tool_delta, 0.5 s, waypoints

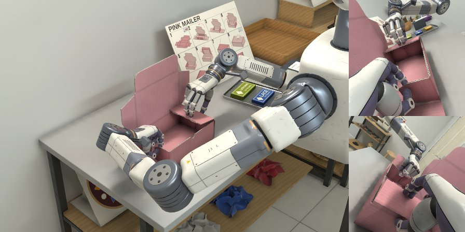R 71 879 1384, -29 91 -31, -62 -42 -67, 52, tips 15 13 124, 24 80 126, 6 80 125, -10 40 66, -21 39 60. L -51 925 1225, 40 90 18, -42 35 -84, 0, tips 18 -36 104, 19 -51 109, 6 -45 63, -10 -43 56, -21 -42 50. Base. Camera 967, 0 54 84, 100 0 0

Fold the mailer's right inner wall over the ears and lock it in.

R497496515512500500481t501509500i500496499m500496500r500500497l501500496 L498506516500504497500t503484490i505519484m500500500r500500500l500500500
